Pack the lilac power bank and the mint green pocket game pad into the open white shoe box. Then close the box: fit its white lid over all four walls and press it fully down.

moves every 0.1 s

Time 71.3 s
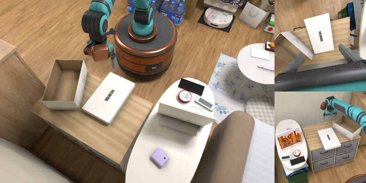C559 R457673400500600500587500451110

R500499501500500500470
R504501496499498500500
R509504487499495500500
R518508474498491500500
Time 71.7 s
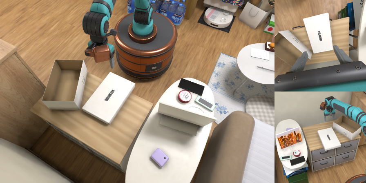C559 R458673398500600499589500454080

R526512460497487500500
R533515451495484499500
R537518445495482499500
R539518443494481499500
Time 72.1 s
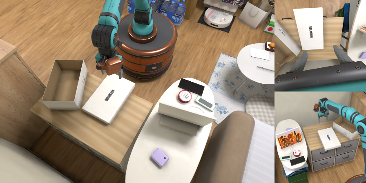C559 R469679382501600495595498470080

R539519442494480499500
R539518442494480499500
R539518442494480499500
R538518442494481499500
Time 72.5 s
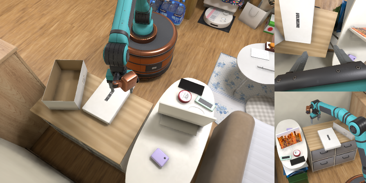C559 R482685363503599490600496492080

R539519443494481499500
R538519443494481499500
R539518442494480499500
R539518442495480499500
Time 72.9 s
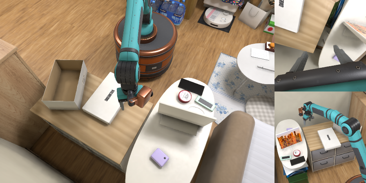C559 R494692344507599485599496514080

R539518442495480499500
R539519443495481499500
R539518443494481499500
R539519443494481499500
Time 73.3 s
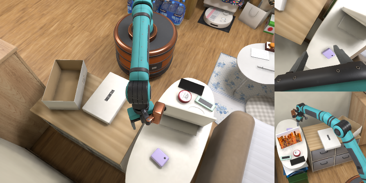C559 R507698325511598482593496536080

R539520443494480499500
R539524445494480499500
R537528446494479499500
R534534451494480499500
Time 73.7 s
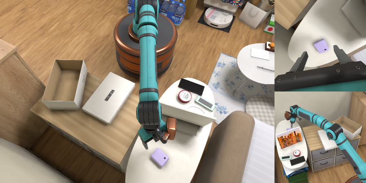C559 R519706307516597480583498556080

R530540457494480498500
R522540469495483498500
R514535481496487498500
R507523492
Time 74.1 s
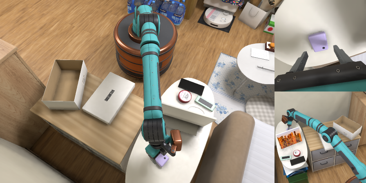C559 R527719296521595479571500570080

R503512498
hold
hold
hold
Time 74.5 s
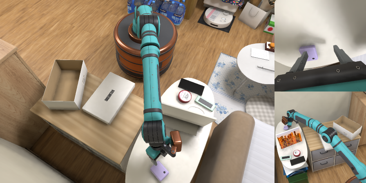C559 R527722296522595478570500571080

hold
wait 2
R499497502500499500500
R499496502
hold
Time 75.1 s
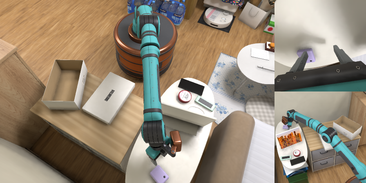C559 R527722296522595478570500572080

hold
hold
hold
R499496494498501498500
R498493485495502495500
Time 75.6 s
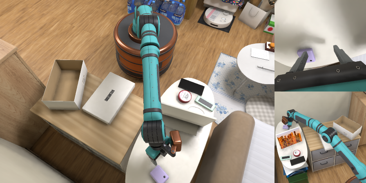C559 R527721296522595478570500572080

R497493472491504492500
R496494463488505489500
R496496458486505487500
R496498459485505486500
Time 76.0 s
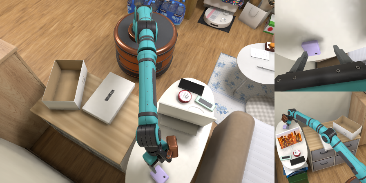C559 R526720285531589467573500569080

R497500467487505488500
R497501477490504491500
R498500488
R499499495
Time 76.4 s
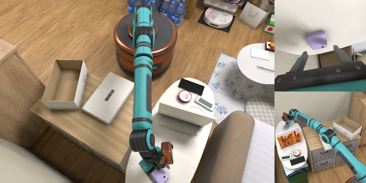C559 R525721276538581456576500565080

R500498499498500499500
hold
R500498501
hold
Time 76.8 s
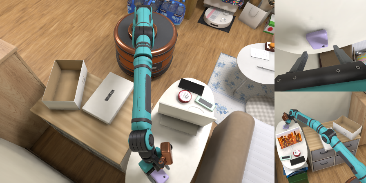C559 R525720275539580454576500565080

R500503502
R500511502
R500519502
R500523502
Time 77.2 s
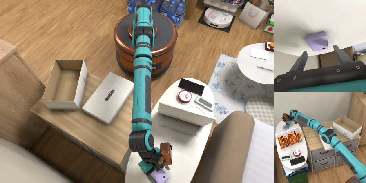C559 R525724275539580454576500565080

R500520501
R500513502
R500506502
hold
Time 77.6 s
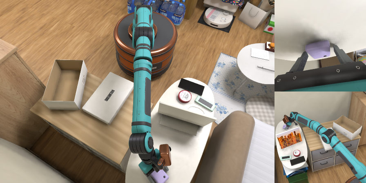C559 R525730275539580454576500565080

hold
hold
R500498501500500500460
R500498501500500500460
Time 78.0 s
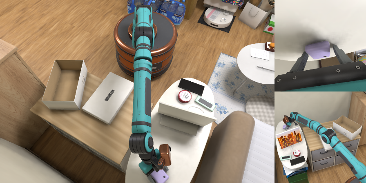C559 R525730276539580454576500565067

R500498501500500500460
R499498501500500500490
R499494501500500500490
R499487501500500500490
R500476501
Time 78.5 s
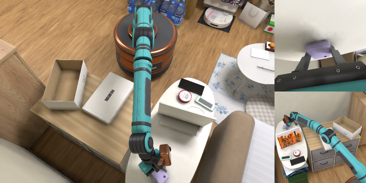C559 R525729275539580455576500565059

R500466502
R500463502
R500468502
R500476501
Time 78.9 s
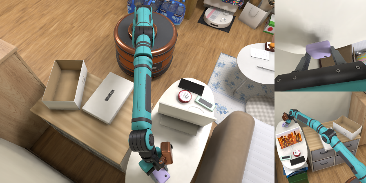C559 R525719276539580455576500565059

hold
hold
hold
hold
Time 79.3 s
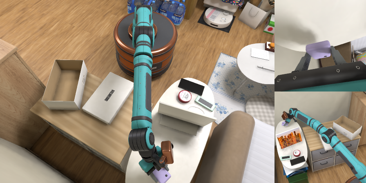C559 R525716275539580455576500565059

R491496509500501500500
R481495517500503500500
R467493528499505500500
R456491536499507500500
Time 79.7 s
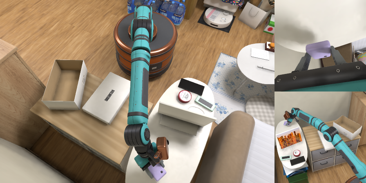C559 R519715280538580453578500563059

R449492542500508500500
R444491545500508500500
R444491547501508500500
R443491547501508500500
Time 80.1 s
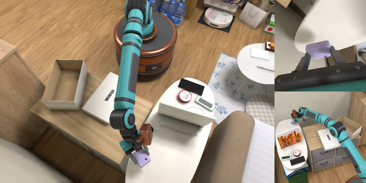C559 R501713294534579449583500555059

R443491547501509500500
R442492547500509501500
R443492547500509501500
R443492547500508501500
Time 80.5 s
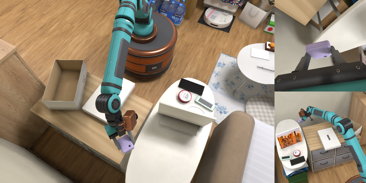C559 R483711309528580446588500547059

R443491547501508500500
R443492547501508500500
R442491547501509500500
R443491547500509500500
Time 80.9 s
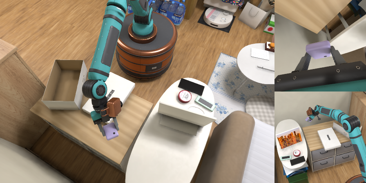C559 R464709324523580444592500538059

R443492547500509500500
R443492547500508500500
R443492547500508501500
R443492547500508501500
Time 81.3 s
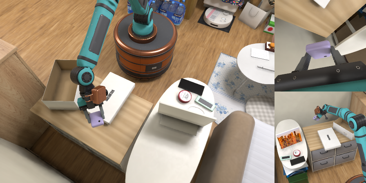C559 R446707339518580442595500530059

R443491547500509500500
R443492547501509500500
R443492546501509500500
R443492546501509501500
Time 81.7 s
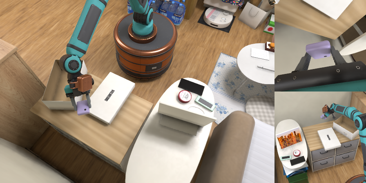C559 R427705353513580441598500520059

R443492547500509501500
R443492547500509500500
R443494547500508500500
R443498546500508500500
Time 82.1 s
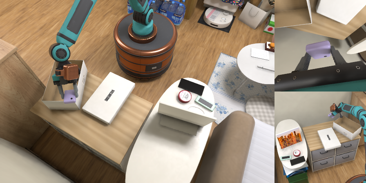C559 R408703368507580440599500511059

R444506546500508500500
R446515544500509500500
R452529540500508501500
R459542534501507501500
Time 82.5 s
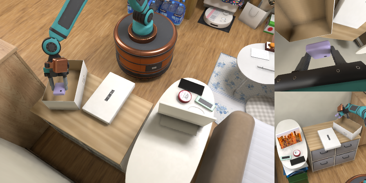C559 R391709382502579439600499502059

R470555526501505501500
R479562519
R488568511500502500500
R494569506
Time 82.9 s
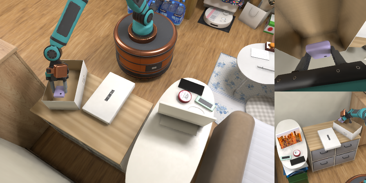C559 R384730388499580440600500498059

R498566503
R501561501
R501549501
R501537501
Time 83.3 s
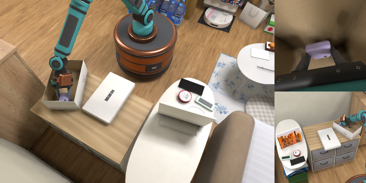C559 R384749388499580440600500498059

R501522501
R501512501500500500517
hold
R501501500
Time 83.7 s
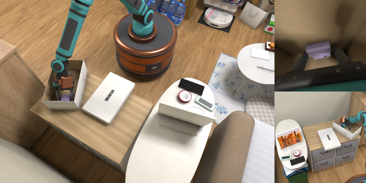C559 R384754388499580440600500498076

hold
hold
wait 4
R502499499
hold
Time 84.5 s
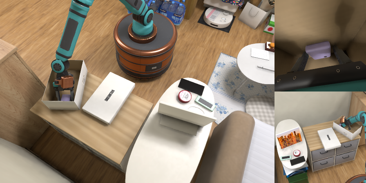C559 R384754388499580440600500498076

hold
hold
hold
R501488500
R501475500
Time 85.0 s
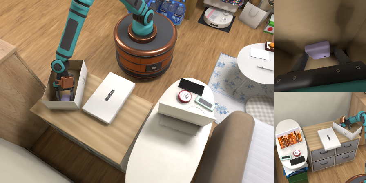C559 R384753388499580440600500498076

R503455500
R507442500501499501500
R515435500501498501500
R524434499502497501485
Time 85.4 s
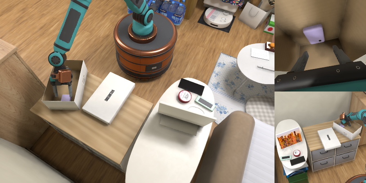C559 R387735388499580440600500499076

R537439497503496501500
R548447496504495502500
R559458495505493502500
R565469495505493502500
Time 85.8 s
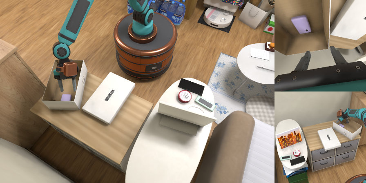C559 R402719386501583444600502505061

R570480494505492502500
R573488494505492502500
R574493494505491502500
R574495494506491502500
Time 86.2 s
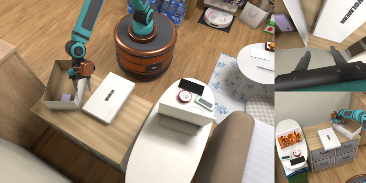C559 R425715384503586449599505514061

R574496495506491502500
R574496494506491502500
R574496495505491502500
R574496495505491502500
